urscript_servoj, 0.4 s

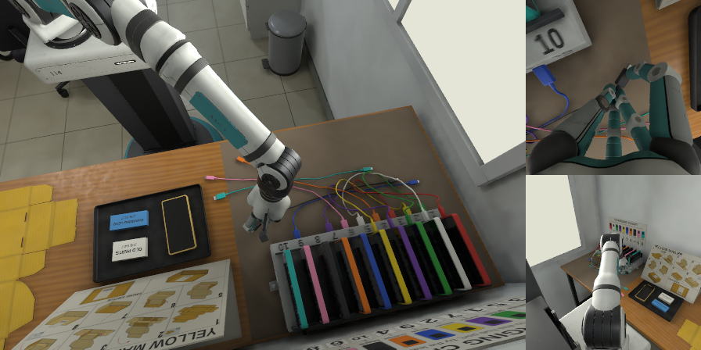R joints -42 67 56 -14 59 -147, 615 427 869, 12 -17 -98, -96 -28 -7, 0, tips 0 -7 151, 42 -13 146, 6 4 150, -4 9 151, -9 -1 151. Torso joints 734. Base. Camera 796 404 1599, -38 6 -92, 19 98 -2
servoj([-0.7286, 1.1708, 0.9717, -0.2408, 1.0333, -2.5635])
rq_move(255)
set_thumb([0.000, -0.007, 0.151])
set_index([0.042, -0.013, 0.146])
set_middle([0.006, 0.004, 0.150])
set_ring([-0.004, 0.009, 0.151])
set_little([-0.009, -0.001, 0.151])
set_torso([0.734])
set_base([0.000, 0.000, 0.0000])

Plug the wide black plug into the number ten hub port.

servoj([-0.7117, 1.1365, 1.0393, -0.2471, 0.9985, -2.5701])
set_thumb([0.000, 0.007, 0.143])
set_index([0.035, -0.011, 0.145])
set_middle([-0.005, -0.007, 0.143])
set_ring([0.004, -0.005, 0.143])
set_little([0.008, 0.002, 0.143])
set_base([0.000, 0.013, 0.0001])
